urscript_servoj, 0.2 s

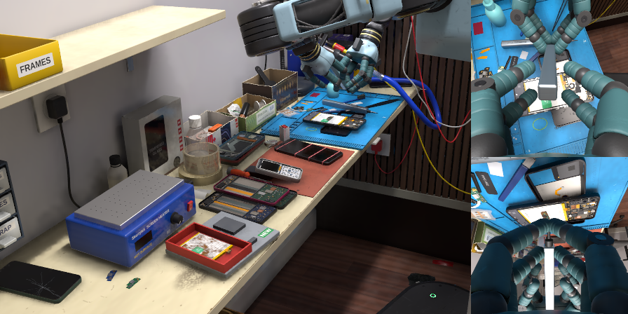R joints 66 55 -93 104 104 -44 -146, 431 -93 94, 0 64 -77, -100 1 0, 0, tips 18 -5 130, 19 5 130, -19 11 131, -19 -12 131. L joints 71 41 -95 105 -84 38 -127, 431 -16 131, 2 -69 -72, -100 -2 -2, 29, tips 18 22 131, 19 -23 131, -19 -22 131, -19 22 131. Torso joints 695. Base. Camera -528 1255 645, 66 -62 -42, -70 -71 -5
servoj([1.1445, 0.9644, -1.6149, 1.8235, 1.8115, -0.7620, -2.5463]) # right
rq_move(255) # right
set_thumb([0.018, -0.005, 0.130]) # right
set_index([0.019, 0.005, 0.130]) # right
set_middle([-0.019, 0.011, 0.131]) # right
set_ring([-0.019, -0.012, 0.131]) # right
servoj([1.2453, 0.7220, -1.6653, 1.8341, -1.4706, 0.6580, -2.2181]) # left
rq_move(189) # left
set_thumb([0.018, 0.022, 0.131]) # left
set_index([0.019, -0.023, 0.131]) # left
set_middle([-0.019, -0.022, 0.131]) # left
set_ring([-0.019, 0.022, 0.131]) # left
set_torso([0.695])
set_base([0.000, 0.000, 0.0000])

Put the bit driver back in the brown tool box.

rq_move(254) # right
set_thumb([0.018, 0.006, 0.125]) # right
set_index([0.019, -0.011, 0.121]) # right
set_middle([-0.019, -0.010, 0.121]) # right
set_ring([-0.019, 0.007, 0.122]) # right
servoj([1.3044, 0.8378, -1.6424, 1.9140, -1.3775, 0.7183, -2.2717]) # left
set_middle([-0.019, -0.022, 0.130]) # left
set_ring([-0.019, 0.022, 0.130]) # left
